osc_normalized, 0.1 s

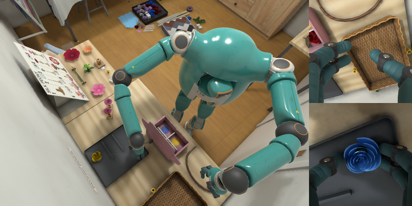R 502 -273 23, -1 0 -100, 78 62 0, 49, tips 0 -33 146, 12 33 147, -12 32 146. L 569 64 278, -1 0 -100, 83 55 -1, 26, tips 0 22 146, 12 -21 147, -12 -21 147. Base. Camera 674 -187 1050, -43 -8 -90, -32 94 7

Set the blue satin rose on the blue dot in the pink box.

[0.000, 0.000, 0.000, 0.000, 0.000, 0.000, 0.48, 0.000, 0.000, 0.000, 0.000, 0.000, 0.000, 0.000, 0.000, 0.000, 0.000, 0.000, 0.000, 0.000, 0.000, 0.000, 0.59, 0.000, 0.000, 0.000, 0.000, 0.000, 0.000, 0.000, 0.000, 0.000, 0.000, 0.000, 0.000]
